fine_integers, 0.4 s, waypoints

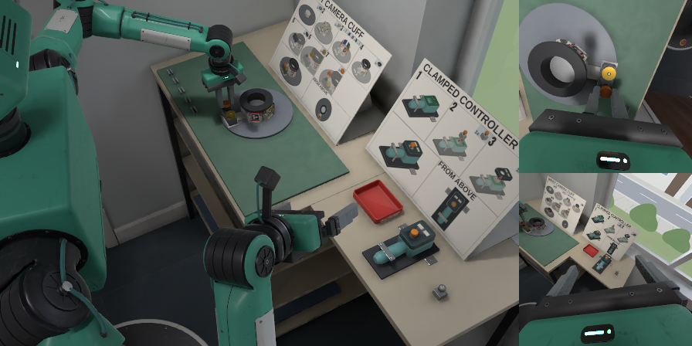R 498 -174 1315, 70 54 -48, 72 -56 42, 110. L 468 539 939, 0 0 -100, -98 -21 0, 22. Base. Camera 310 -667 2023, 13 64 -76, 97 -25 -4
49820,-17422,131466,-22055,-14338,-15644,11000,46788,53851,93857,-24412,19764,53,2177,0,0,0

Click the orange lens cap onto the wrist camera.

49835,-17417,131457,-22049,-14322,-15646,11000,46837,53901,92608,-24447,19793,-69,735,2,-2,0
